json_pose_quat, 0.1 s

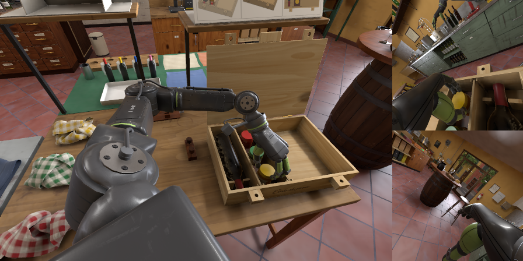R 404 -443 227, 41 4 -91, 90 11 41, 96, tips 15 -12 123, 21 106 124, 4 106 125, -13 107 122, -28 104 102. L 412 177 74, 2 -15 -99, -12 98 -16, 39, tips 15 -20 124, 24 -72 125, 6 -76 125, -10 -43 56, -22 -41 50. Base. Head 55 45. Camera 67 66 536, 41 58 -71, 82 -58 0
{"right": {"position": [0.404, -0.443, 0.227], "rotation": [0.143, 0.650, 0.730, 0.155], "gripper": 0.096, "thumb": [0.015, -0.012, 0.123], "index": [0.021, 0.106, 0.124], "middle": [0.004, 0.106, 0.125], "ring": [-0.013, 0.107, 0.122], "little": [-0.028, 0.104, 0.102]}, "left": {"position": [0.412, 0.177, 0.074], "rotation": [0.007, -0.061, 0.995, -0.078], "gripper": 0.039, "thumb": [0.015, -0.020, 0.124], "index": [0.024, -0.072, 0.125], "middle": [0.006, -0.076, 0.125], "ring": [-0.010, -0.043, 0.056], "little": [-0.022, -0.041, 0.050]}, "base": [0.000, 0.000, 0.000], "head": [0.958, 0.786]}

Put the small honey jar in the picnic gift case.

{"right": {"rotation": [0.144, 0.649, 0.730, 0.155]}, "left": {"position": [0.412, 0.177, 0.073], "gripper": 0.024, "thumb": [0.016, -0.026, 0.123], "index": [0.023, -0.068, 0.125], "middle": [0.006, -0.073, 0.124], "little": [-0.021, -0.042, 0.051]}}
